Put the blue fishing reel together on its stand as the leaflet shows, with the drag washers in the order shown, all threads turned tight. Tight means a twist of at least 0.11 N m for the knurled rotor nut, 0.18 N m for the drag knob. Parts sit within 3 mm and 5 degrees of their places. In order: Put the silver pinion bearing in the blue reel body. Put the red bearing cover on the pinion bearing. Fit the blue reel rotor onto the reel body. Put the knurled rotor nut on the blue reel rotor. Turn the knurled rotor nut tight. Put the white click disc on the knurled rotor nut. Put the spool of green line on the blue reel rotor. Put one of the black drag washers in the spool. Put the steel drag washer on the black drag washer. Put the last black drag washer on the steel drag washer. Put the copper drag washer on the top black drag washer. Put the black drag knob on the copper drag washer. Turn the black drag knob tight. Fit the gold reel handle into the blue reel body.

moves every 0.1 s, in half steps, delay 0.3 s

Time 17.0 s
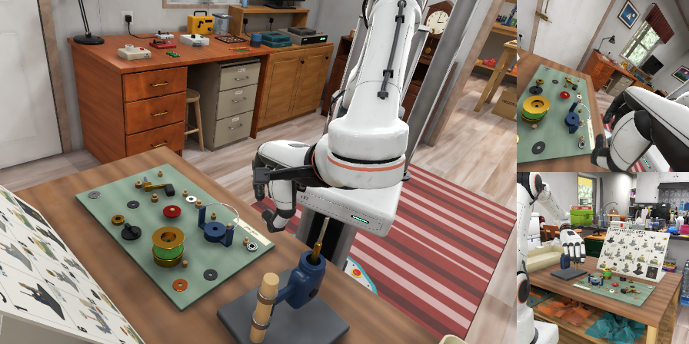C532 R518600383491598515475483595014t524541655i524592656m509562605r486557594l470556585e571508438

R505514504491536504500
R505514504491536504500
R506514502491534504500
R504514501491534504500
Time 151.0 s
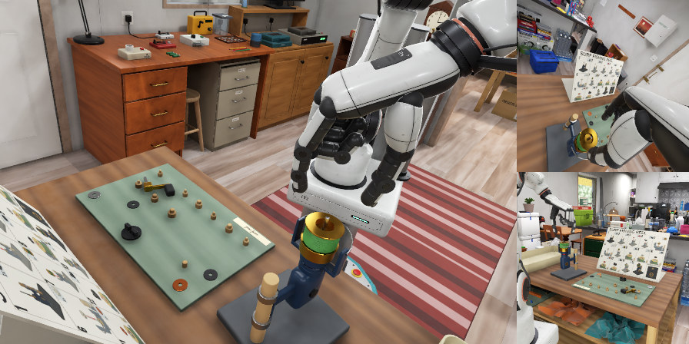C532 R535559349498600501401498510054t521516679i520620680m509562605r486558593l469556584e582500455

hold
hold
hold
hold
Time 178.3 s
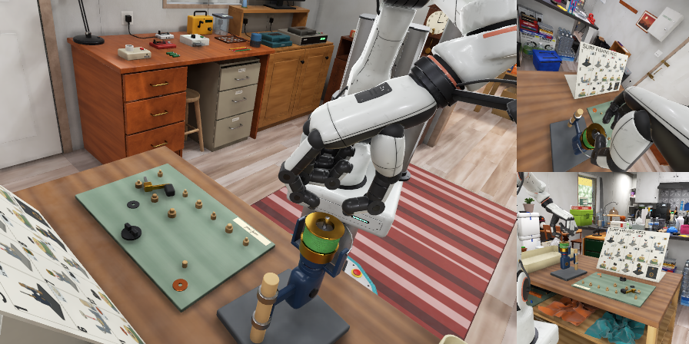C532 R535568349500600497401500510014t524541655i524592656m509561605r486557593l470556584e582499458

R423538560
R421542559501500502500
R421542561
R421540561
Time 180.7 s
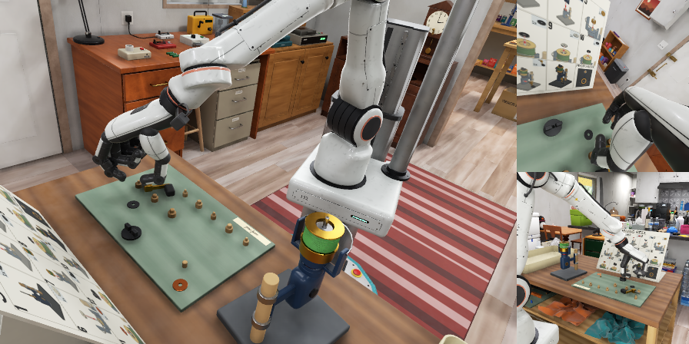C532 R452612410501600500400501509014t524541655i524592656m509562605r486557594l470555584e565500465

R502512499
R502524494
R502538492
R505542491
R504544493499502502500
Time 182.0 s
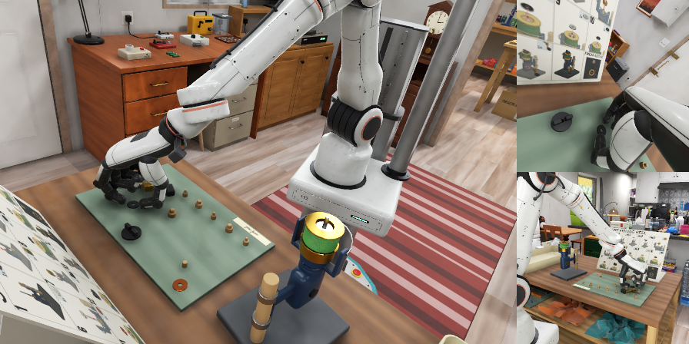C532 R452626408500600500401500510014t524541655i524592656m509562605r486557594l470555584e559503460

hold
hold
Rt500502500i500495500
Rt500502500i500495500
Ri500495500
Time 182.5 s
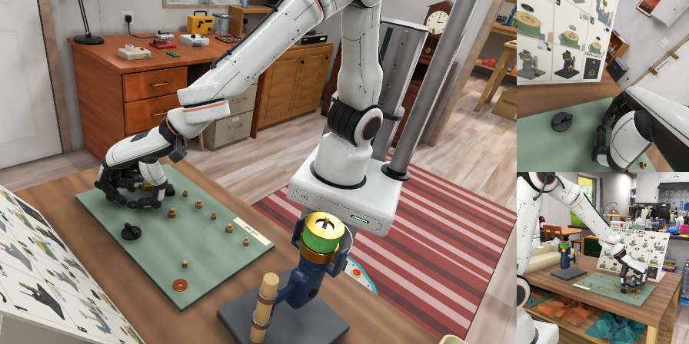C532 R452626407500600500401500510008t524546655i525588657m509562605r486557594l470555584e559503460

Rt500499499i500499499
Rt500502498i500497498m500500498r500500498l500501498
Rt501505497i501495497m500499495r500500496l501500496
Rr500500496l501501496
Rt501507497i501494498m500500495r500500496l501501496
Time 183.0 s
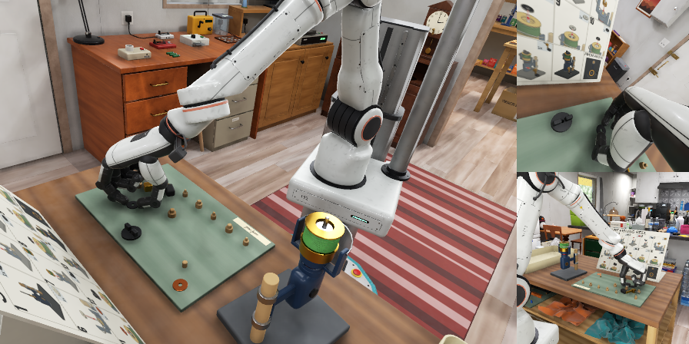C532 R452626407500600500401500510006t524546655i525585657m509562605r486557594l470555584e559503460

Rt500506498i500495499m500500495r500500496l501501496
R504502501t500504498i500497499r500501496
Ri500496499m500500496r500501496l500501497
Rt501505498i501496498m500500496r500501496l500501497
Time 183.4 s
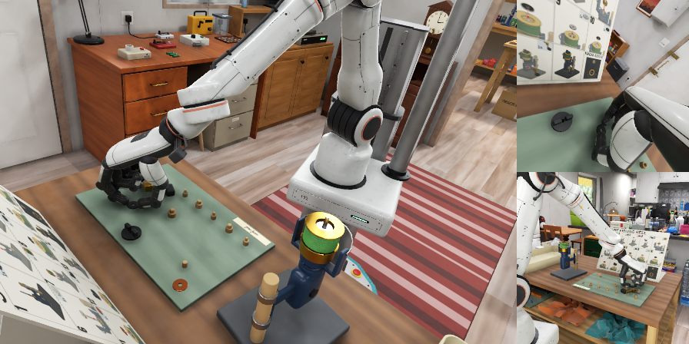C532 R452626407500600500401500510006t525546655i525585656m509561600r486557589l470556580e559503460

Ri501495498m500500496r500501496l500501497
Rt501506498m500501497
Ri501494498m500501497r499502498l500501498
Rm500502498r499502498
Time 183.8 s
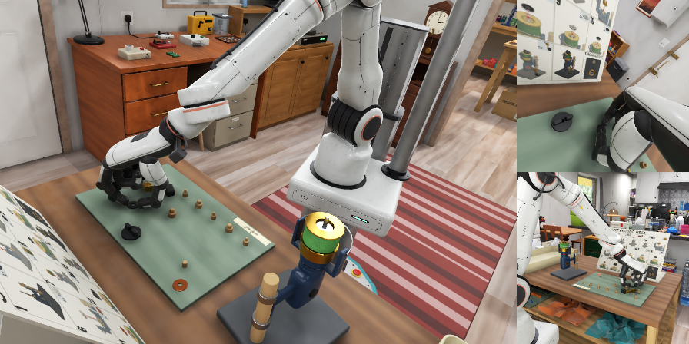C532 R452626407500600500401500510006t524546655i525585656m509561594r486558584l470558575e559503460

R504496501m500502498l500501499
R504484501r500502499
R504468501i501495498
R504452499t500504498i500497498
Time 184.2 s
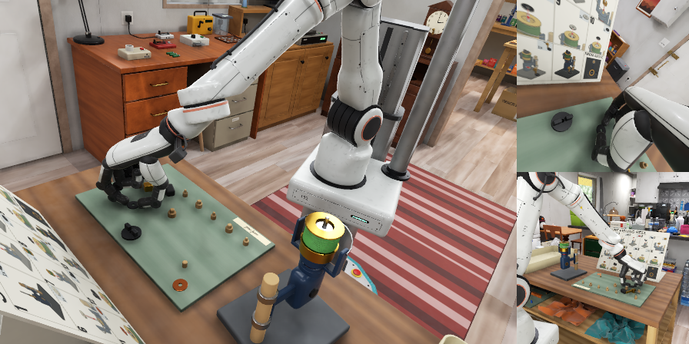C532 R452626407500600500401500510007t525546655i525584656m509562590r486559580l469559573e559503460

R517442490t500503499i500498499m500499503r500499502l501499502
R538438475i500497499m500499504r500499503l501499503
R560442463
R576448450t501504498i501496498
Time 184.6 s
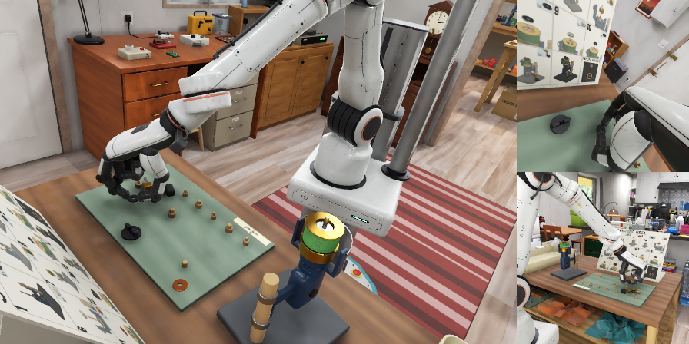C532 R452620407499600500401499510007t525546655i525584657m509564589r486561580l469559572e562501462

R583452446m500500499r500500499l500500499
R584454444t500505498i501495497m500501498r500501498
R586454445t500506498m500501497r499501497l500501498
R586452445501498496500i501494497
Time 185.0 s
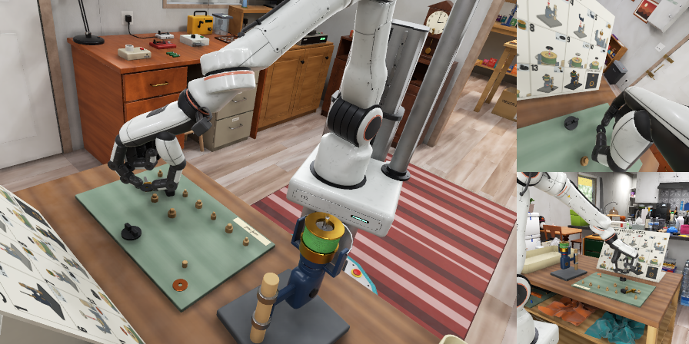C532 R463607400499600500401499511007t524546655i525585657m509563593r486560583l469558575e571499466

R586452445
R586454443m500500499
R586456443
R586454445
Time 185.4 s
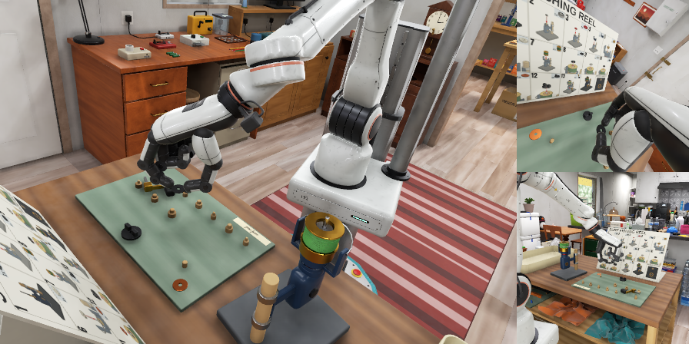C532 R480597388498600500401498510007t524546655i525584657m509564590r485561580l469559573e577498469

R586454445
R586454445
R584456444
R584456444
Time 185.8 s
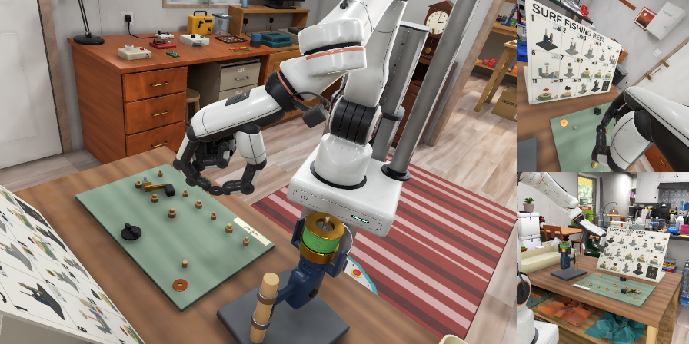C532 R498586376498600500401498510007t524546655i525584657m509564589r485561580l469559573e580497470

R584456444
R581458448
R573462452
R565470460
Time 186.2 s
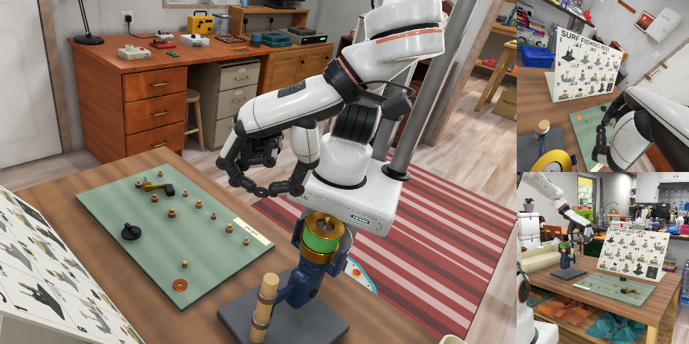C532 R515576364498600500401498510007t524546655i525584657m509564589r485561580l469559573e581498466

R552480469
R540490476
R525496484
hold
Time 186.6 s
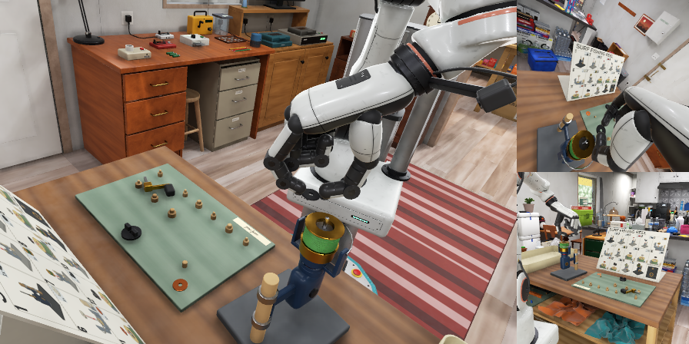C532 R530567353498600500401498510007t524546655i525584657m509564589r485561580l469559573e582499460

hold
R504502501t501505498i501496498r500501499l501500499
Rt500503499i500497499m500500501r500500501l501500501
Rm500499503r500499502l501499502
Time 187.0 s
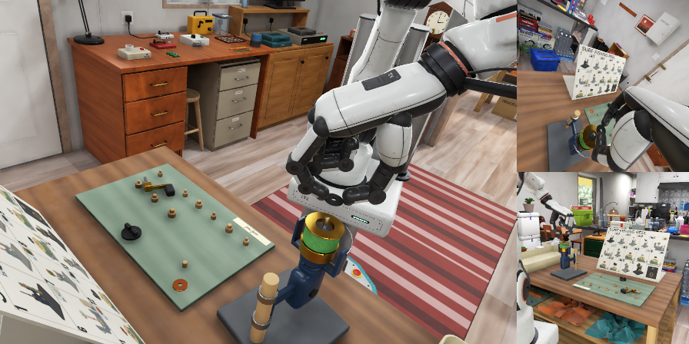C532 R535566350499600500401499510007t524546655i525584657m509564589r485561580l469559573e582500456

Rm500499504r500499503l501499503
Rm500499504r500499502l501499502
hold
R504506501
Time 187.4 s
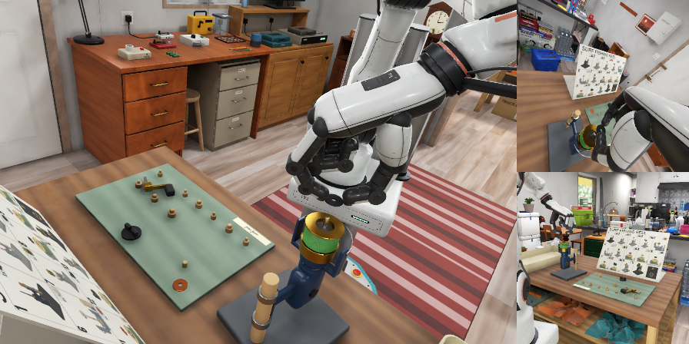C532 R535566349499600500401499510007t525546655i525584657m509564590r485560581l469559574e582500456

R503514503
R503520503
R503522503
R504520501501500502500
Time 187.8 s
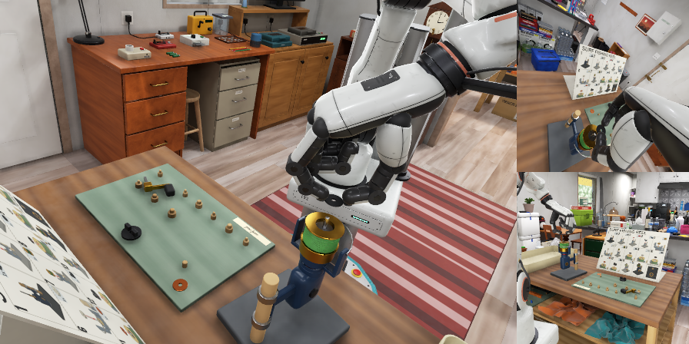C532 R535566349499600500401499510007t524546655i525584657m509562594r486560583l469558575e582500456

R506516502
R506512502
R503508503
R502506501
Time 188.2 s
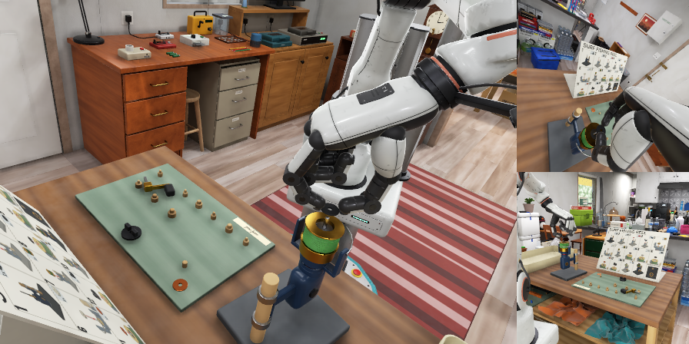C532 R535570350499600500401499510007t524546655i525584657m509562594r486560583l469558576e582500456

R504506501
R504508501
R504508501
R504510501
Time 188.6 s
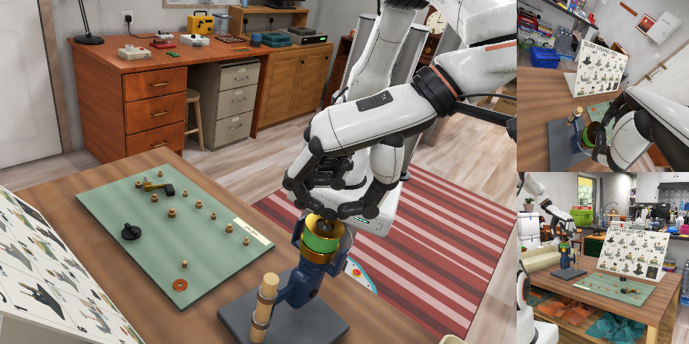C532 R535572350499600501401498510007t524546655i525584657m509562594r486560583l469558575e582500456

R503512503
R503512503
R504510501
R504508501
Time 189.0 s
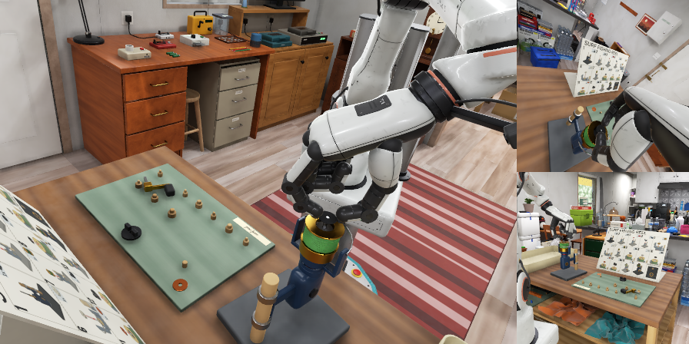C532 R535574350498600501401498510007t524546655i525584657m509562594r486560583l469558576e582500456

hold
hold
hold
Rt500501499i500499499r500500501
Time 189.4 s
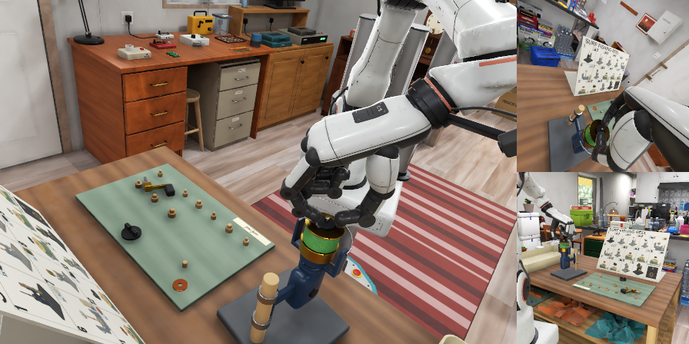C532 R535576350499600501401498510007t524546655i525584657m509562594r486560583l469558576e582500456

Rt501500500i500499500r500500499
Rt500499500i500501500r500500499
Rt500498500i500502500r500500499
Rt500497500i500504500r500500501
Rt500495500i499507500m500500503r500498504l500499502
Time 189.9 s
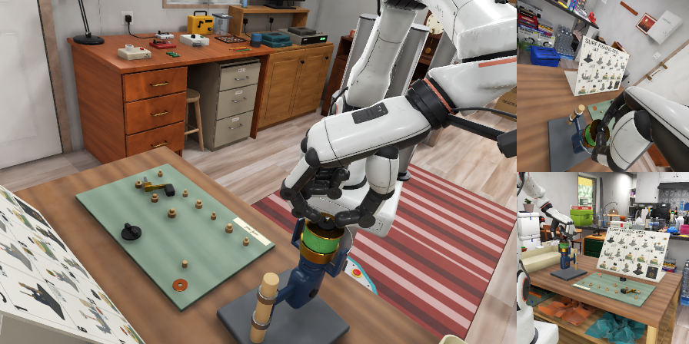C532 R535576350499600501401498510007t525545655i525584657m509562594r486560583l469558576e582500456

Rt500497500m500499508r500497505l500500504
Rm500500508r500497505l500500505
Rm500500507r500498504l500500504
Rr500500503
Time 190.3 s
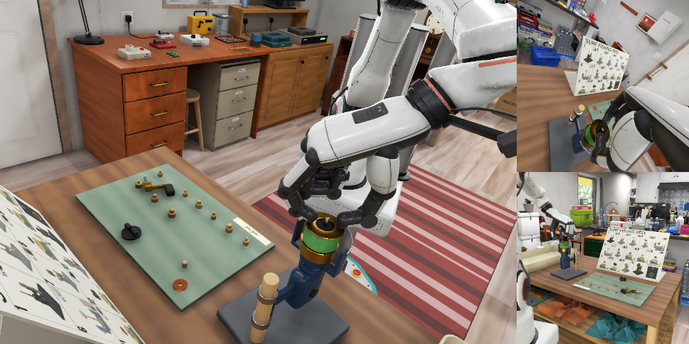C532 R535576350499600501401498510014t525541655i525590657m509562596r486558586l469557577e582500456

Rr500500503l501500502
Rm500500501r500501502l501500502
R504496501r500501502l501499501
R504488501r500501502l500499501
R504474501
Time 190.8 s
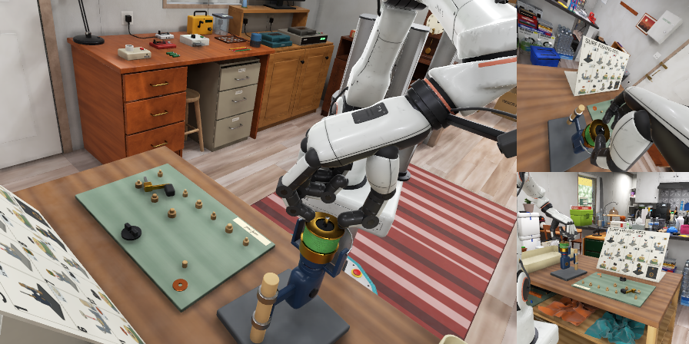C532 R535576350499600501401498510015t525541655i524593657m509562605r486556591l469557582e582500456

R504460501l500499501
R491454504l501499501
R466458509
R440482515
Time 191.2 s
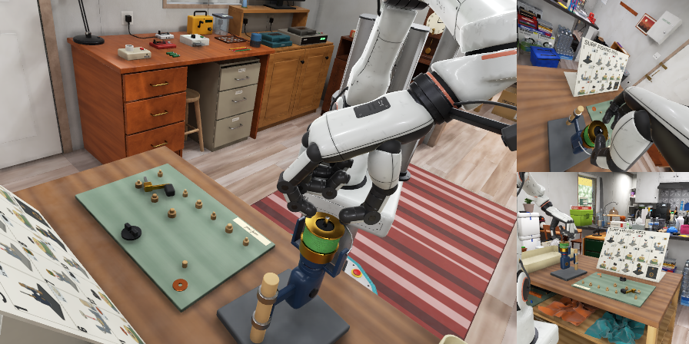C532 R535573350498600501401498510015t525541655i524593657m509562605r486557594l469556584e582500456

R422514518499500498500
R419544517
R423562516
R429572516
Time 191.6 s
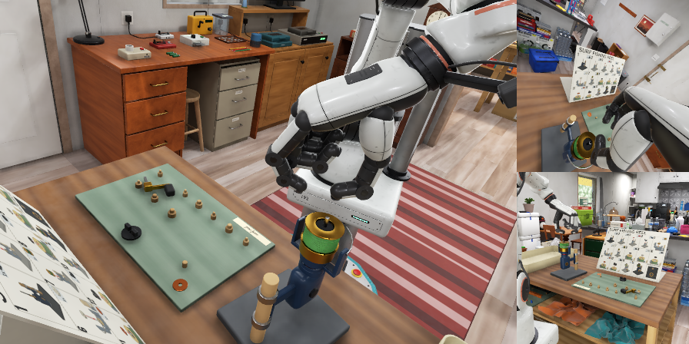C532 R528565351499600501401499510015t525541655i524593657m509562605r486557594l470555585e581500457

R434578515
R438578516
R439580517
R440580515
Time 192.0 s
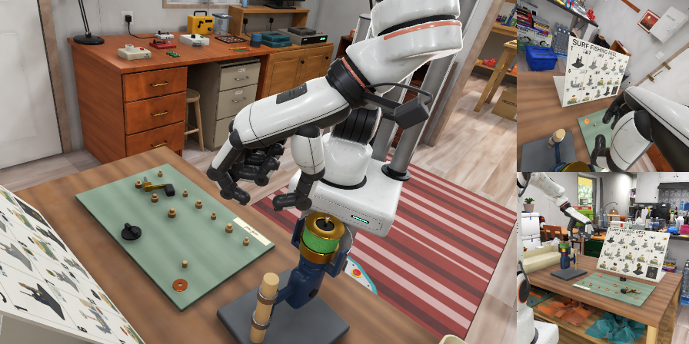C532 R511577354501600501400501510015t525541655i524593657m509562605r486557594l470555585e577500456

R442580513
R449576513
R462570510
R478560506498502501500
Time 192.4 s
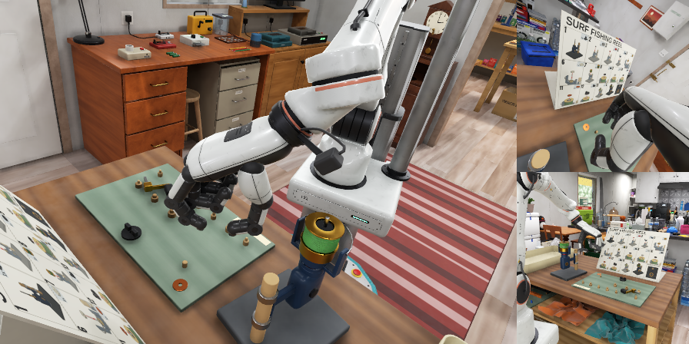C532 R496594357501600501400501510015t525541655i524593657m509562605r486557594l470555585e573502452

R491546504
R499530504
R503514503
hold
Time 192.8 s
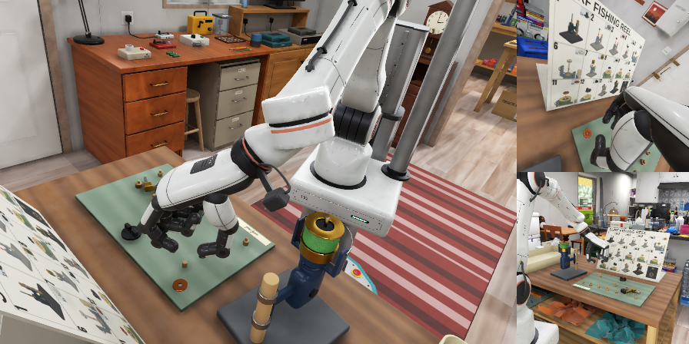C532 R487609359501600501401501510015t525541655i524593657m509562605r486557594l470555585e568504447

hold
hold
hold
R501512498499500502500
